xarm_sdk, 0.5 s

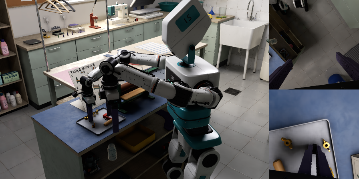R 601 -225 26, 0 0 -100, 21 -98 0, 11. L 537 257 289, 0 0 -100, 0 100 0, 128. Base. Camera 693 1234 922, -23 -87 -44, -96 27 -2
right.set_servo_cartesian([600.8, -224.8, 26.5, 179.9, 0.1, 12.3])
right.set_gripper_position(73)
left.set_servo_cartesian([537.2, 257.2, 289.3, -179.9, 0.0, -179.9])
left.set_gripper_position(850)
base.move(0.0, 0.0, 0.0)

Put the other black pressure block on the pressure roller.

right.set_servo_cartesian([585.4, -231.8, 84.4, 179.8, 0.2, 20.7])
right.set_gripper_position(0)
